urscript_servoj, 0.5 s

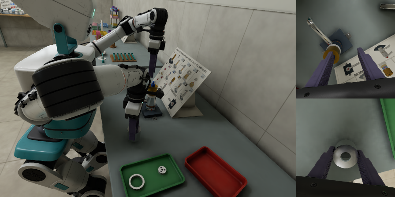R joints 137 38 -123 125 120 -71 83, 342 -156 49, 0 0 -100, -20 -98 0, 55. L joints 124 27 -90 88 121 -106 -128, 421 111 209, -1 1 -100, 23 97 0, 59. Torso joints 216. Base. Camera 329 -649 530, 10 84 -53, 99 -6 9
servoj([2.3838, 0.6714, -2.1539, 2.1815, 2.0889, -1.2373, 1.4400]) # right
rq_move(144) # right
servoj([2.1583, 0.4652, -1.5765, 1.5325, 2.1063, -1.8466, -2.2316]) # left
rq_move(138) # left
set_torso([0.216])
set_base([0.000, 0.000, 0.0000])

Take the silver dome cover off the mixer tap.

servoj([2.3839, 0.6717, -2.1532, 2.1809, 2.0897, -1.2375, 1.4396]) # right
rq_move(164) # right
servoj([2.1149, 0.3290, -1.5304, 1.4483, 2.0652, -1.8343, -2.5140]) # left
set_base([0.000, 0.000, -0.0004])
